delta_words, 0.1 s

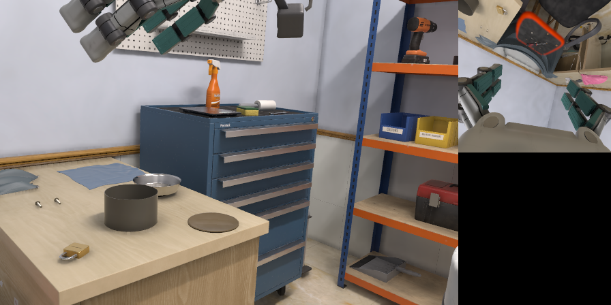R -106 -25 398, -76 59 27, -26 10 -96, 120. Camera 390, 1 20 98, 100 -6 0

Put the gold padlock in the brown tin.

R left 8 down 11 away 22 tipnear 7 cw 5 tipleft 2 close 4
